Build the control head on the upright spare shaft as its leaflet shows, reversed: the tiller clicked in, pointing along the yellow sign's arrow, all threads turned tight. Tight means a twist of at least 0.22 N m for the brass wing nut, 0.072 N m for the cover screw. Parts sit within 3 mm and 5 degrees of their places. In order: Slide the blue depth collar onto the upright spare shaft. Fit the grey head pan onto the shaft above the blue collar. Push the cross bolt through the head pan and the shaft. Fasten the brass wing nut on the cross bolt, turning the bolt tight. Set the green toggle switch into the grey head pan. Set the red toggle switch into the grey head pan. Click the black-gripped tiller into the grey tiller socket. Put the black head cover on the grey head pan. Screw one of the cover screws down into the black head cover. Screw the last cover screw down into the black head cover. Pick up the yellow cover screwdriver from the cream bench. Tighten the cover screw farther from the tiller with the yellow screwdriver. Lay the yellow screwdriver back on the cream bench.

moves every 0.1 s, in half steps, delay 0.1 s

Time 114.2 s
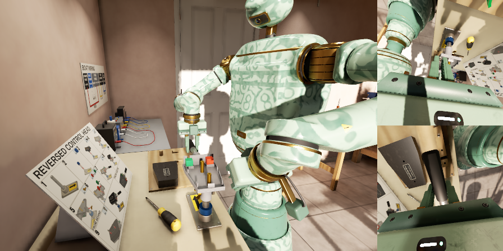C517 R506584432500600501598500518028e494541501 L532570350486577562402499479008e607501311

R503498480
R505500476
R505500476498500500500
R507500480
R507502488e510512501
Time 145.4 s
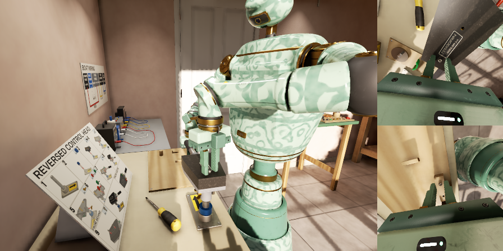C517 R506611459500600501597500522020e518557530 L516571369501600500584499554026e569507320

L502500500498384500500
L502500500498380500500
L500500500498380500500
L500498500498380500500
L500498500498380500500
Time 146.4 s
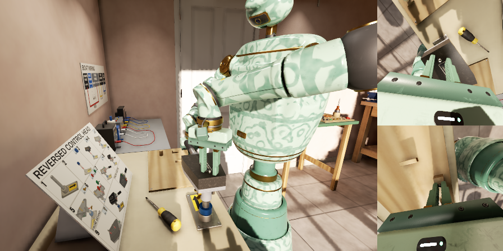C517 R507611459500600501597500522008e518558530 L516571369501600500409501542026e566497321

L502498500496380500500
L500500500498382500500
L500500500498382500500
L502498500498380500500e492474507
L502498502498380500500
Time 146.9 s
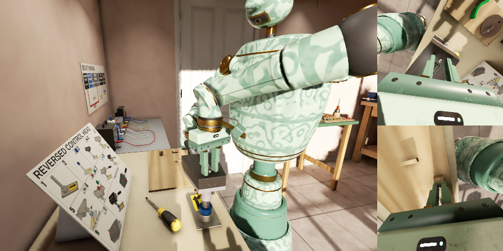C517 R507611459500600501597500522008e518558530 L516571369501600500422501437026e565492322

L500498502498380500500
L500500500498380498500
L500500500498380500500
L500498500498380500500
L500498500498380500500
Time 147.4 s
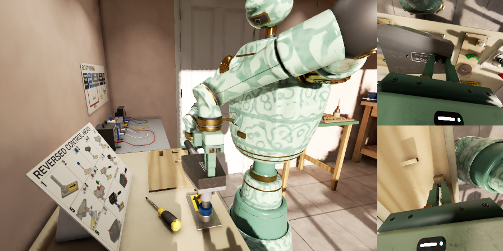C517 R507611459500600502597500523008e518558530 L516571369501600500523499403026e563486324

L500500500498380500500
L502500500498380500500e498490504
L502500500498382500500
R500500500 L502502500498388500474
L500500500498428500500
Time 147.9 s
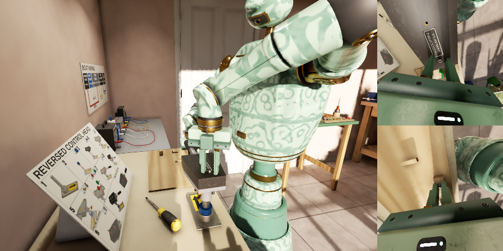C517 R507611459500600502597500523008e518558530 L516571369501600500598499478026e562481326

hold
hold
L500500500500508500500
L500500500500550500500
L502500500502596500500
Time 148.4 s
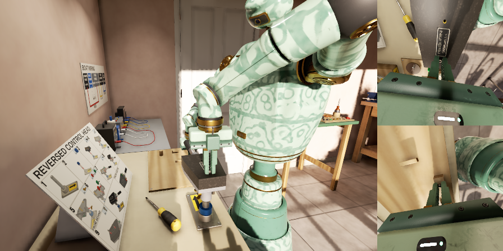C517 R507611459500600501597500522008e518558530 L516571369501600500600499508008e561479327

L502500500504616500500
L500500500504620500500
L500500500502620500500
L500500500502620500500
L500500500502620500500
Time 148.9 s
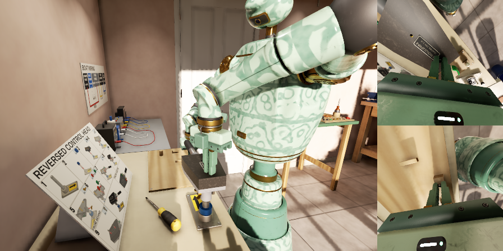C517 R507611459500600501597500522008e518558530 L516571369501600500559499420008e563486324

L500500500504618500500
L500500500504620500500
L500500502502620502500
L500502502502620502500
L500502502504620500500
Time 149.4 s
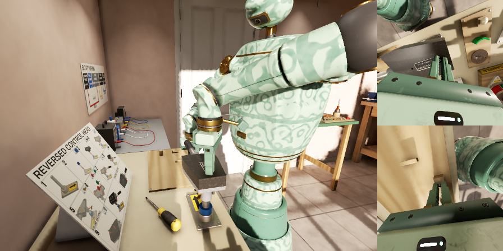C517 R507611459500600501597500522008e518558530 L516571369501600499454500411008e565492322

L500502502504620498500
L502502502502620500500
L502502502502620500500
L502502502504622500500
L502502502504620500500e506516498
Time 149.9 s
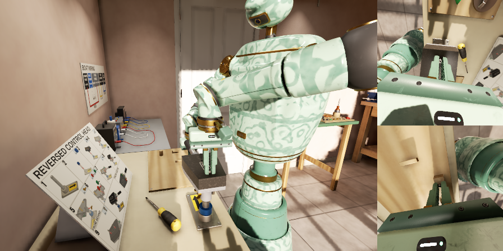C517 R507612459500600502597500522008e518558530 L516571369501600499400501503008e566498321

L502502502504620500500
L502502502502620498500
L502502502502620498500
L502502502504620498500
L502502502504620500500
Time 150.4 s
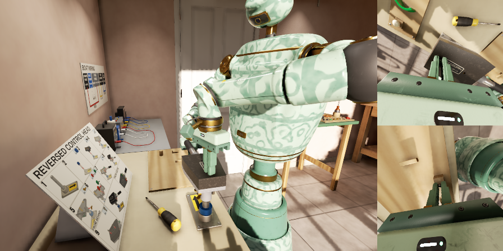C517 R507612459500600502597500522008e518557530 L516571369501600499459502591008e567503321

L502502502504622500500
L502502500504622498500
L502502500504620498500
L502502500504612500500
L502502502502570500500
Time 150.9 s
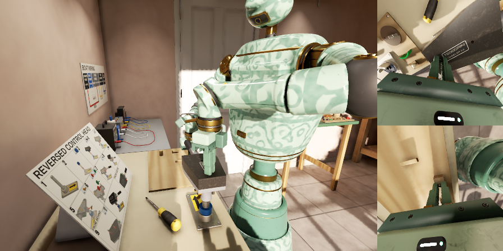C517 R507612460500600501597500522008e518557530 L516571369501600499565500576008e569508321

L502502502500526498500
hold
hold
R500472500 L502502500502500500518
R500446500 L502502500502492500500
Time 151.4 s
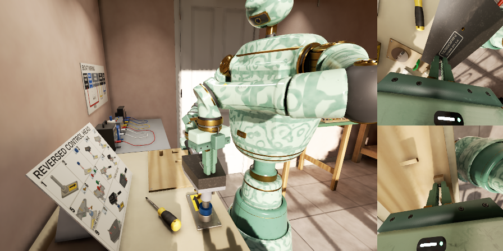C517 R507612460500600501597500523008e518557530 L516571369501600499585500552008e569510321

R502436500 L502500500500450500500
R502434500 L500498500498404500500
R500432500 L500498500498382498500e492474500
R500432500 L502498500498380500500
R500432500e462466494 L502498500498378500500
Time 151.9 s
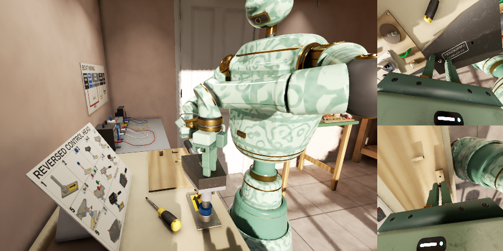C517 R506595459499600501597501522008e510551530 L516571369501600500543500590026e569507321

R500434500 L502498500498380500500
R502434500 L500500500498380500500
R502432500 L500500502498380500500
R500422498 L500498500496380500500
R498416492 L502498500496380500500
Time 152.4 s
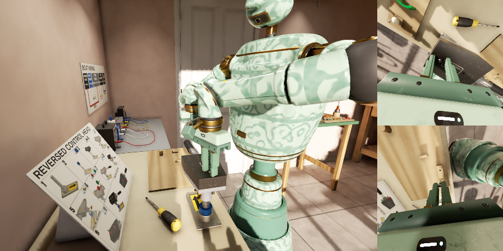C517 R506577459499600501598501522008e499539528 L516571369501600500437501577026e568502320

R497426476500492500500e456446463 L500498500498380500500
R494446460500480498500 L500500500498380500500
R493474455500452500500e479484451 L500500500498378500500
R494496462500424500500e488494461 L500498500498380500500
R498506468498410500500e496508468 L502498502498382500500
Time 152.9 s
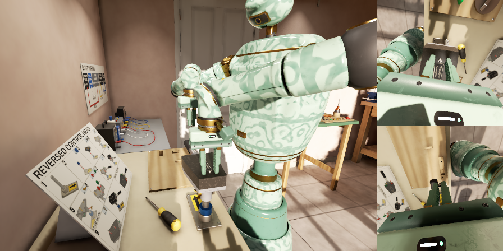C517 R505561452499600501592500539008e488527518 L516571369501600499403501476026e566496321

R498508470498406500500e500512472 L502498502498380500500e492474505
R496508470498404500500e500510472 L500500500498380500500
R498508468500408500500e500510470 L500500500498380500500
R500508464500424502500e498506466 L502500500498380500500
R500506464498446502500e500504466 L502498500498380500500
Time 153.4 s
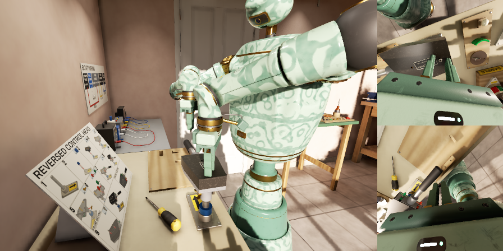C517 R504563443500600501529499596008e488529510 L516571369501600499479500402026e564490322

R501504478498470500500 L502498500498380500500
L500500500498380500500
L500500502498382500500
L500500502498380500500
L502500500498380500500
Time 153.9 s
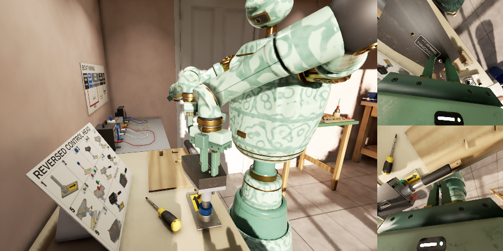C517 R504564439499600500504500600008e488530505 L516571369501600500578499438026e563484324

L500500498498388500474
L500500500498430500500
L502500500500474500500
hold
L502500500500508500500
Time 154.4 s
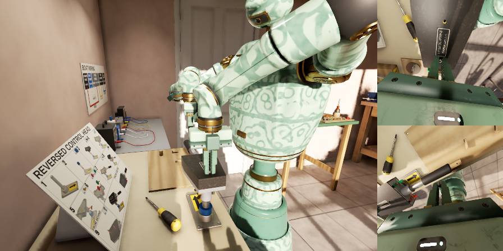C517 R504564439499600500504500600008e488530505 L516571369501600500600499510008e561480326

L502502500500550500500
L502502500502596500500
L500502500502618500500
L500502500502620500500
L500502500502620500500
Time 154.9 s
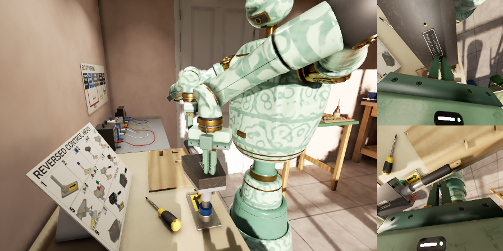C517 R504564439499600500504500600008e488530505 L516571369501600500588499453008e562483325

L500502500504622500500
L500502500504622500500
L500502500504622500500
L500502502502622500500
L502502502502620500500
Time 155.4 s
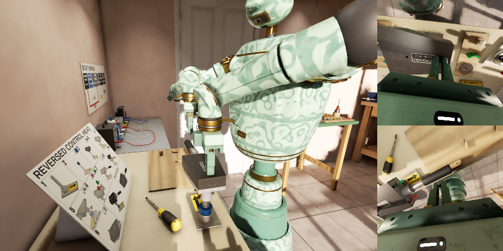C517 R504564439499600500504500600008e488530505 L516571369501600500497500400008e565490322

L502502502504622500500
L502502502504622498500
L502502502502622500500e502516498
L502502502504622500500
L502502502504622498500
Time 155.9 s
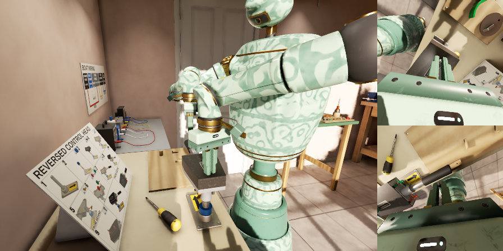C517 R504564439499600500504500600008e488530505 L516571369501600499409500459008e566495321

L502502502504622498500
L502502502504622500500
L502502502504622500500
L502502502502622500500
L502502502502622500500
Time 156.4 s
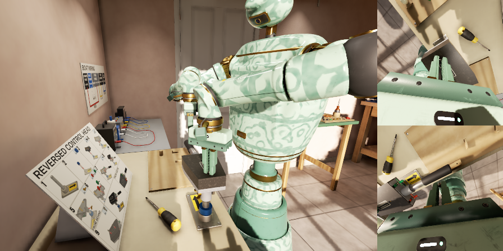C517 R504564439499600500504500600008e488530505 L516571369501600499424501564008e567501321

L502502502504622498500
L502502502504622498500
L502504502504622500500
L502504502504622500500
L502504500504622498500e504514500
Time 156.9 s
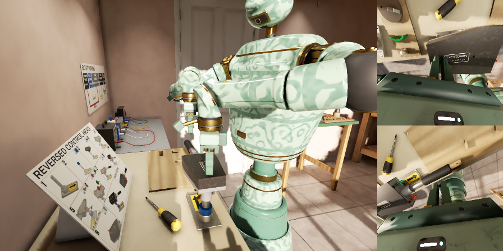C517 R504564439499600500504500600008e488530505 L516571369501600499525501597008e568506321

L502504500504614498500
L502502500502572500500
hold
hold
hold
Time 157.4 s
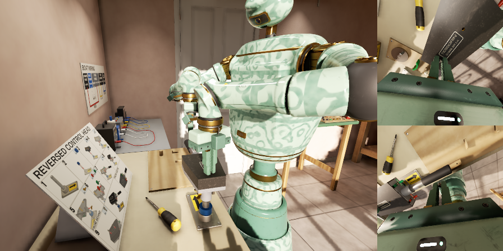C517 R504564439499600500504500600008e488530505 L516571369500600499585500553008e569509321

L502502500500502498518
hold
hold
hold
L500502500500472500500
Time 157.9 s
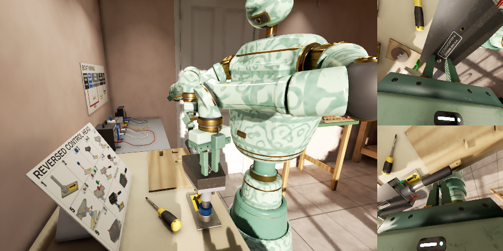C517 R504564439499600500504500600008e488530505 L516571369501600499585499552026e569509321

L500500500500426500500
L502498500498392500500
L502498498498380500500
L502500500498380500500
L500500500498380500500
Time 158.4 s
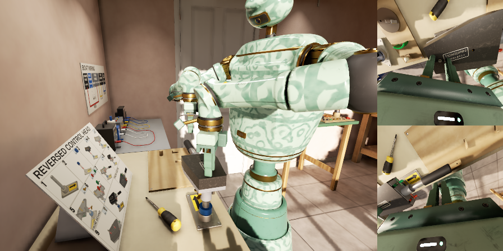C517 R504564439499600500504500600008e488530505 L516571369501600500521500598026e569506320

L500500500498380500500
L502500500498380500500
L502500500498380498500
L502498502498380498500
L500498500496380500500e492474504
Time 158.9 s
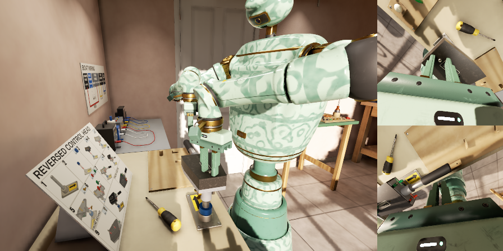C517 R504564439499600500504500600008e488530505 L516571369501600500421501562026e568501320

L500500500496380500500
L500500500498380500500
L502500500498378500500
L502500500498380500500
L500500500498380500500
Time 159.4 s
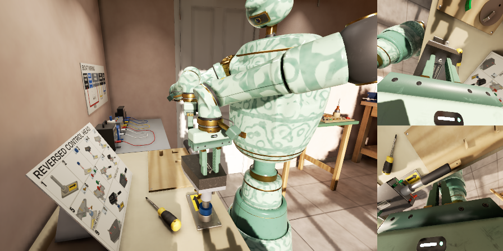C517 R504564439499600500504500600008e488530505 L516571369501600500410501456026e566495321

L500500500498380500500
L502500500498380498500
L502498500498380498500e492470507
L502498500498378500500
L500500500498380500500
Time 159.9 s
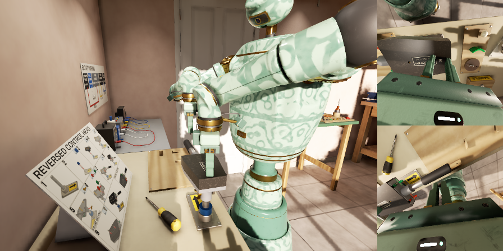C517 R504564439499600500504500600008e488530505 L516571369502600500501500400026e564489323

L500500500498380500500
L502500500496380500500
L502500500498380500500
L500500500498380500500
L500502500498380500500
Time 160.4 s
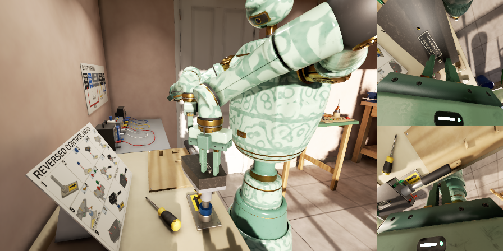C517 R504564439499600500504500600008e488530505 L516571369501600500590499457026e562483325

L500502500498406500474
L502502498498454500500
hold
hold
L502502500500528500500
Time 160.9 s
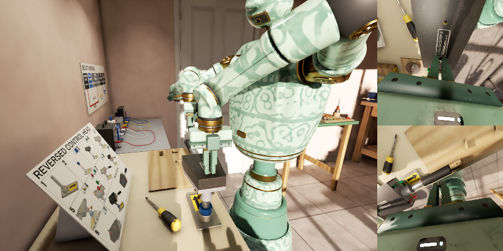C517 R504564439499600500504500600008e488530505 L516571369501600500599499511008e561479327

L502502500502576500500
L502502500502610500500
L500502500502622500500
L500502500502622498500
L500502500504622498500
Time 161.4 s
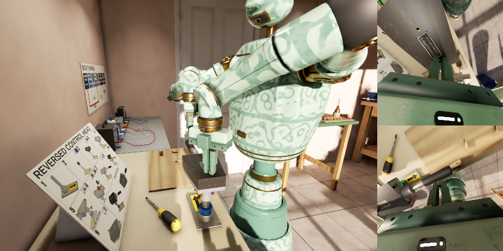C517 R504564439499600500504500600008e488530505 L516571369501600499577499436008e562483325

L500502500504624500500
L500502500504624500500
L500502502504622500500
L500502502504622500500
L500502502504624500500
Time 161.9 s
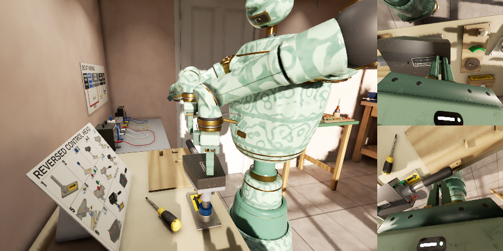C517 R504564438499600500504500600008e488530505 L516571369501600499476500403008e564490322

L500502504504624500500
L500502504504624500500
L502502504504624500500
L502504506504622498500e502518498
L502504506504622498500
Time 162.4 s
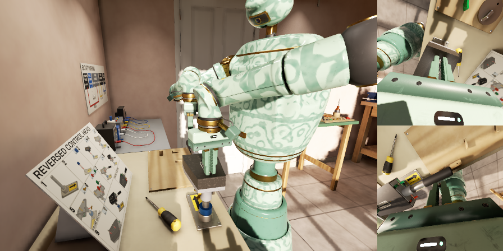C517 R504564438499600500504500600008e488530505 L516571368501600499402501480008e566496321

L502504506504624498500
L504504506504624498500
L504504506504624498500
L506504504504622498500
L506504504504624498500
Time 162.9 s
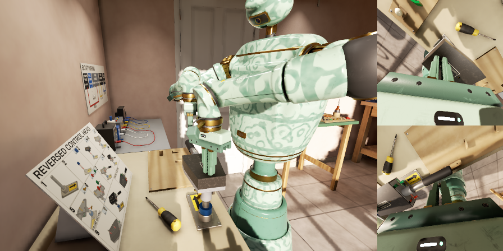C517 R504564438499600500504500600008e488530505 L516571369501600498439502580008e567501321

L504504504504624498500
L504504502504622498500
L504504502504622498500
L504504500504624498500
L504504500504624498500e504516500
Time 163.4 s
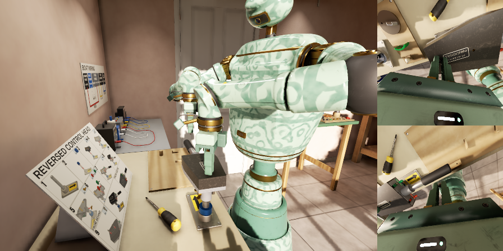C517 R504564439499600500504500600008e488530505 L516571369500600499545501589008e568506321

L504504500502596498500
L502504500500548498500
L502504500500516498500
hold
hold
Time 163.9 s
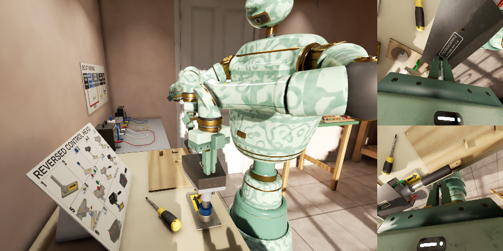C517 R504564439499600500504500600008e488530505 L516571369501600499585500553008e569509321

L504504498500502498518
hold
hold
hold
L500502498500476500500
L500500500500432500500
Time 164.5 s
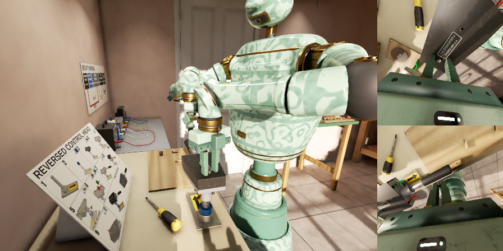C517 R504564439499600500504500600008e488530505 L516571369501600500585499553026e569509321

L500500498498400500500
L502500498498390500500
L502500500498388500500
L502500498498390498500
L502500500498390498500
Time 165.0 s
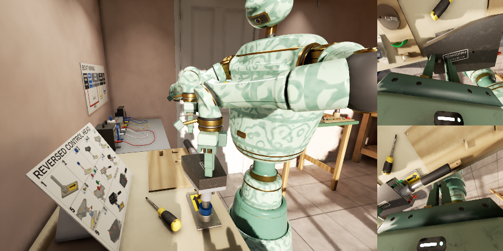C517 R504564439499600500504500600008e488530505 L516571369501600500517500599026e568505320

L502500500496388500500
L502500500498388500500
L502500500498390500500
L500500500498390500500e492476504
L500500500498390500500
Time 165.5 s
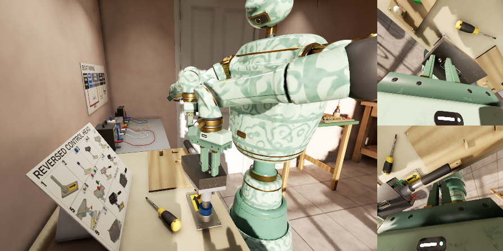C517 R504564439499600500504500600008e488530505 L516571369501600500424501565026e567501320

L500500500498388500500
L502500500498388500500
L502500500498388498500
L500500500498390498500
L500500500498390500500
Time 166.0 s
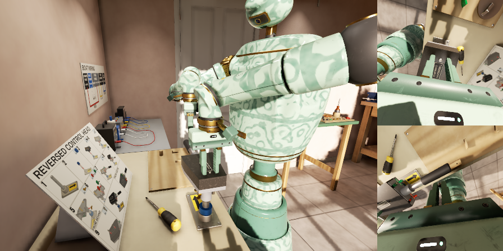C517 R504564439499600500504500600008e488530505 L516571369501600500405501468026e566495321

L500500498498390500500
L502500498498388500500
L502500500498388500500
L502500500498390500500
L502500500498390498500
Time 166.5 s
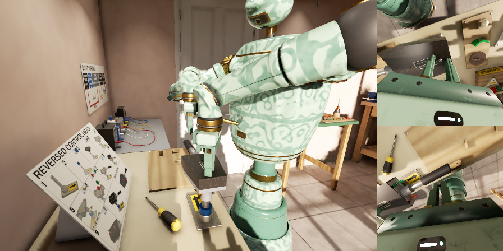C517 R504564439499600500504500600008e488530505 L516571369501600500480500402026e565490322

L502502500498388498500e492476507
L502502500498388500500
L500502500498414500474
L500502498498458500500
L500502500
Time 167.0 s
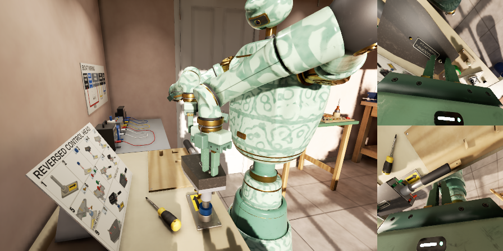C517 R504564439499600500504500600008e487530505 L516571369501600500569499427009e563485324

hold
L500502500502526500500
L500502500502570500500
L500502500502602500500
L500502500502614500500
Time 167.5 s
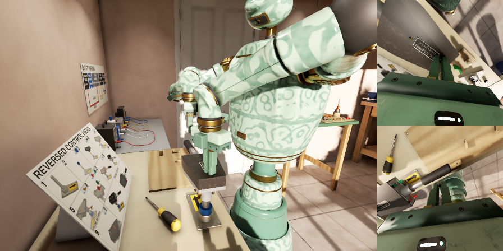C517 R504564439499600500504500600008e487530505 L516571369501600500556499417008e563486324

L500502502504614500500
L500504502504614500500
L500504502504614500500
L500504502504614500500e506520496
L502504502502614500500
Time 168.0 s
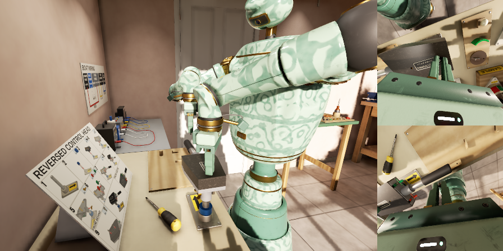C517 R504564438499600500504500600008e487530505 L516571369501600499458500409008e565492322

L502504502502614500500
L502504502504614498500
L502504502504614498500
L502504502504614498500
L502504502504614498500
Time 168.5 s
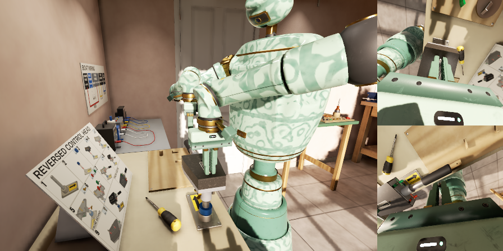C517 R504564439499600500504500600008e488530505 L516571369501600499400501491008e566496321

L502504502504612500500
L502504502504612500500
L502504502502614498500
L502504502502614498500
L502504502504614500500
